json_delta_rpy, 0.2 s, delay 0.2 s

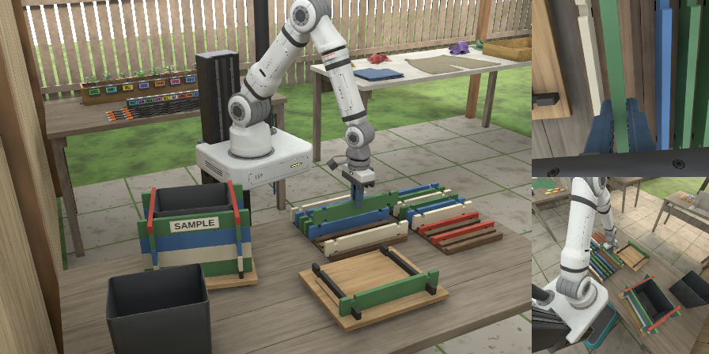R 465 128 150, 0 0 -100, -98 18 0, 11. Base. Camera 1488 -856 880, -77 49 -41, 55 83 -3

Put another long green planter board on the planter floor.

{"arm": {"position": {"x": 31.2, "y": -28.6, "z": 2.5}, "grip": 0.00}}
